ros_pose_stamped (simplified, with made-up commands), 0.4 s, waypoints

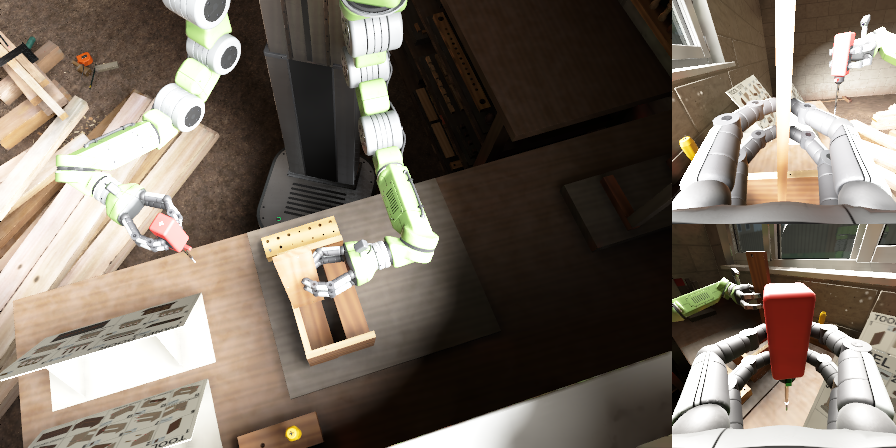R 575 -131 1168, 32 94 -15, 95 -32 1, 35, tips 18 -22 144, 18 29 147, -18 29 147, -18 -21 144. L 596 178 1127, 52 -85 -1, -85 -52 -11, 6, tips 18 10 147, 18 -12 147, -18 -12 146, -18 11 146. Base. Camera 888 334 2208, -37 -11 -92, -24 97 -2
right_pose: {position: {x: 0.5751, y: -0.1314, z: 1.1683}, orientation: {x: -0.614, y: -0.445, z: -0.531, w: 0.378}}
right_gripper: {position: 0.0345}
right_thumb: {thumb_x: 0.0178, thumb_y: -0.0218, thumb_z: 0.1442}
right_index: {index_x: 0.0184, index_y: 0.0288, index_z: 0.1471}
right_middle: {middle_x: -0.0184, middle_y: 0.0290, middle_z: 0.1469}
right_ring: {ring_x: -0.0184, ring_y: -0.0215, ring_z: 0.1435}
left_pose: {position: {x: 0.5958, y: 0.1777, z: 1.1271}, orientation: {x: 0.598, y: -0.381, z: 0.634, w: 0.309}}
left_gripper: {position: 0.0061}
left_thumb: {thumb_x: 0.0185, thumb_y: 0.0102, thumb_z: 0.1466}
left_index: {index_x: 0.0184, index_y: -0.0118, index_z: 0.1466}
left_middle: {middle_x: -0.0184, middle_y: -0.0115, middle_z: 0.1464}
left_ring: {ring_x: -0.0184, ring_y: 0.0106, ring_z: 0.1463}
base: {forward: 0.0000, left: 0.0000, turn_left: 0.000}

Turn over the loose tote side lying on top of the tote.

right_pose: {position: {x: 0.5869, y: -0.0927, z: 1.1709}, orientation: {x: -0.604, y: -0.458, z: -0.524, w: 0.388}}
right_gripper: {position: 0.0196}
right_thumb: {thumb_x: 0.0182, thumb_y: 0.0151, thumb_z: 0.1223}
right_index: {index_x: 0.0194, index_y: -0.0262, index_z: 0.1141}
right_middle: {middle_x: -0.0174, middle_y: -0.0261, middle_z: 0.1139}
right_ring: {ring_x: -0.0174, ring_y: 0.0265, ring_z: 0.1086}
left_pose: {position: {x: 0.5953, y: 0.1774, z: 1.1078}, orientation: {x: 0.692, y: -0.138, z: 0.482, w: 0.520}}
left_gripper: {position: 0.0000}
left_thumb: {thumb_x: 0.0185, thumb_y: -0.0036, thumb_z: 0.1405}
left_index: {index_x: 0.0184, index_y: 0.0084, index_z: 0.1373}
left_middle: {middle_x: -0.0184, middle_y: 0.0083, middle_z: 0.1373}
left_ring: {ring_x: -0.0184, ring_y: -0.0081, ring_z: 0.1369}
